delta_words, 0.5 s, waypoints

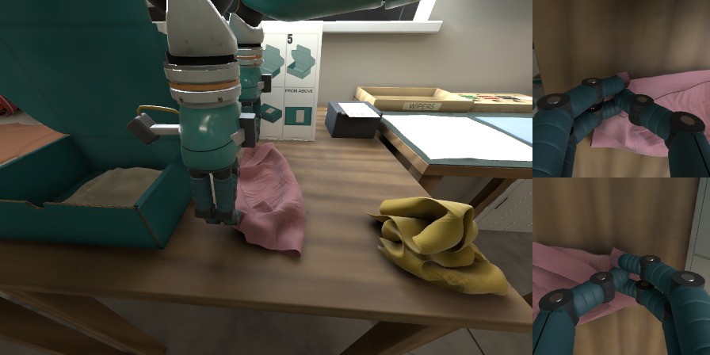R -36 195 405, 0 100 0, 8 0 100, 0, tips 0 -2 142, 12 6 145, -12 1 144. L -53 194 178, -1 100 0, 7 0 100, 0, tips 0 3 142, 12 -6 145, -12 -6 144. Base. Head -12 38. Camera 240, 0 61 79, 100 0 0

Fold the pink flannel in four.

R right 8 up 76 near 2 tipaway 0t500513493i500487494m500491495 L right 5 up 75 near 5 tipaway 0t500487493i500513494m500511495 B500500500
